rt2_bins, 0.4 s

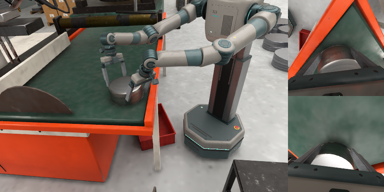R 842 -215 1005, 9 23 -97, -99 -5 -11, 115. L 832 -19 1003, 14 -39 -91, 99 8 11, 115. Camera 1271 695 1612, -45 -66 -60, -79 61 -8

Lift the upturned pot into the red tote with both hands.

0 125 137 128 129 129 129 26 126 120 128 129 134 130 26
